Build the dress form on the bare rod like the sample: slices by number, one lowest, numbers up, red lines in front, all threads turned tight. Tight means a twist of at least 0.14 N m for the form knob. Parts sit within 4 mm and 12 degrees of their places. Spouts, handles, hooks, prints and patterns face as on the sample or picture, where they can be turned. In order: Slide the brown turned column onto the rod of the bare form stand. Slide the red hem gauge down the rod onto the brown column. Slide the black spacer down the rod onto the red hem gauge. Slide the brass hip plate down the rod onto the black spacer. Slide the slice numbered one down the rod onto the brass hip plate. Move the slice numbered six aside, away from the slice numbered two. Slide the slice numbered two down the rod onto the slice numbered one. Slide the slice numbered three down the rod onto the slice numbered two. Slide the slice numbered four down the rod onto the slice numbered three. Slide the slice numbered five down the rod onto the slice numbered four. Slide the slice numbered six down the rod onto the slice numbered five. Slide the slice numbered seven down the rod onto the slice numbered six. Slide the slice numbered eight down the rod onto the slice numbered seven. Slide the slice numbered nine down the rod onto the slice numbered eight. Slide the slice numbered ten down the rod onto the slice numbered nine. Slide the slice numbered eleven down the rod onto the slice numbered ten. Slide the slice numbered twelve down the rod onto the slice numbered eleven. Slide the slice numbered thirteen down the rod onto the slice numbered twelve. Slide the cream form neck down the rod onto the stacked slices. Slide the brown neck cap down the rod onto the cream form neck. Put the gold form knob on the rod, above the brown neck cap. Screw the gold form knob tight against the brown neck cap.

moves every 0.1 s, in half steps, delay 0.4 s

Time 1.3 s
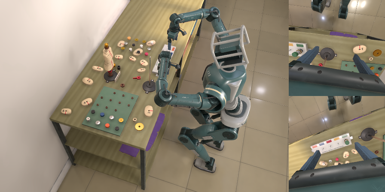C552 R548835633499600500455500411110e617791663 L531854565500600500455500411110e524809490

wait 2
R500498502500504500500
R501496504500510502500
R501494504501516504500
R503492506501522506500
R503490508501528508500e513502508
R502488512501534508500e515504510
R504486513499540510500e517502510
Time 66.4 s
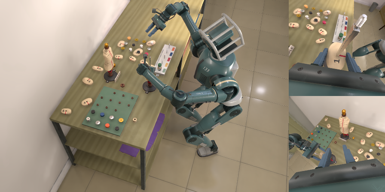C552 R503800620431568473464500593038e567801695 L508855590526568568594498466057e548824500

L500520500e500506500
L500510500e500506500
hold
hold
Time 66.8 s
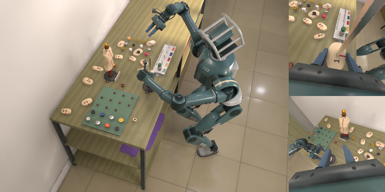C552 R503800620431568473464500593038e567801695 L509868590526568568594498466057e548830499

hold
L500500500500500500513
hold
hold
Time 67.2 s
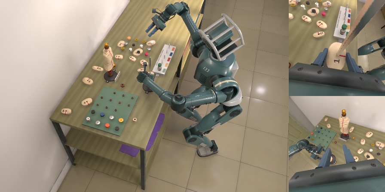C552 R503800620431568473464500593038e567801695 L509871590526568568594498466057e548831499

hold
hold
hold
R483528504500492500539 L491482477
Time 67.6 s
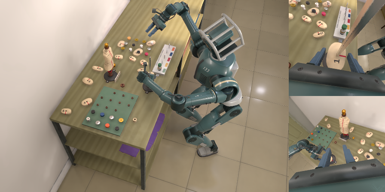C552 R503800620431568473464500593038e567801695 L509871590526568568594498466070e548831499

R466558510500484500500 L484462454
R454578514500478498500 L476448438500496500500
R448582514500476500500 L476444434500490500500
R446586513500476500500 L484444433500478500500
R446586513500476500500 L498450439500468500500
R448586514500478500500 L506454440500462500500
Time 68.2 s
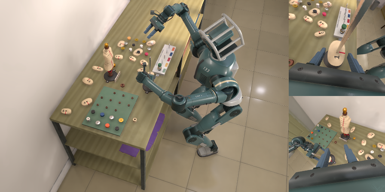C552 R499806621433568470459500591050e566805696 L507867585526568568594498466070e548829496

R449586518500480500500e499524506 L510456441500460500500
R451586518500478500500 L514458441500462500500
R453586520500478502500 L515458441500462500500
R455590522500480502500 L516458439500462500500
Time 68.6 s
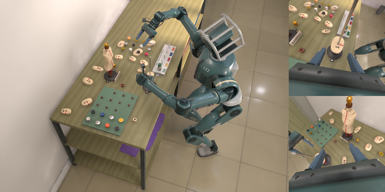C552 R488824624440568458443500582077e566815700 L504856572515569571598499481070e554824484

R457590523500480500500 L518456440500462500500
R459586521500478500500 L518458440500462498500e566464454
R459582519500478500500 L518460440500462498500
R464574518500480502500 L518458440500462500500
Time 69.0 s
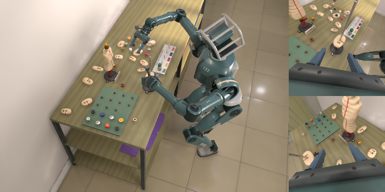C552 R477842627447568449431500572077e565820700 L506847559493569572599499510070e566817469

R470562514502484502500 L520460440500460500500
R483536510502490502500 L519458442500460500500
R494512501500496500500 L519458442498462500500
L520458440498462498500
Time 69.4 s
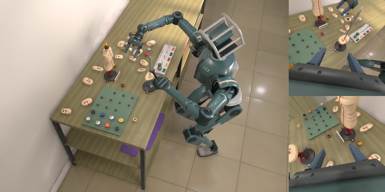C552 R468861632456568442421501561077e560825698 L510837546473569567592499538070e580810459

R500500500 L520460440500462498500
L517460442500462500500
L517460442500460500500e547486492
L519460444500460500500
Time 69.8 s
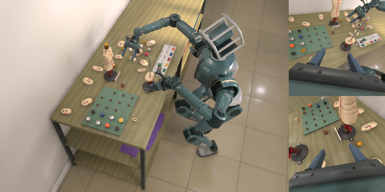C552 R464870634460568438416500554077e556827696 L514828533454569556577500563070e594806453

L519460444500462500500
L519460444498462500500
L519460442498460500500
L519460444500460500500
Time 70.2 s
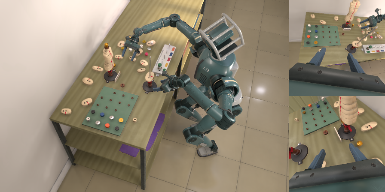C552 R464870634460568438416500554077e556827696 L518820521440569540556500583070e605804450

L517462444500462500500
L517462444500462498500
L519464448500464500500e517482508
Re502496500 L512478467500476500500
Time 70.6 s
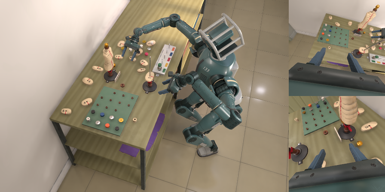C552 R464870634460568438416500554077e556827696 L522811508431569521530501596070e611802449

hold
hold
hold
hold
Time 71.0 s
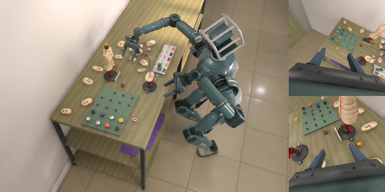C552 R464870634460568438416500554077e556828696 L526803496428569501502500600070e615800450

L500500500
B501502495
B503507482
B506513464
B509518449
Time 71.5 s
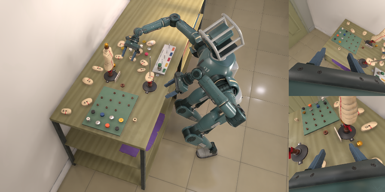C552 R464870634460568438416500555077e556827696 L527802495428569498498501600070e616799450

B511521440
B511522439
B510519445
B507514459
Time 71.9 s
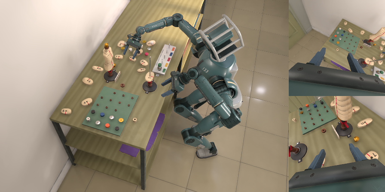C552 R467870641456568442420500560077e561827696 L520802498428569503505501600070e608799448

B504508477
hold
hold
hold
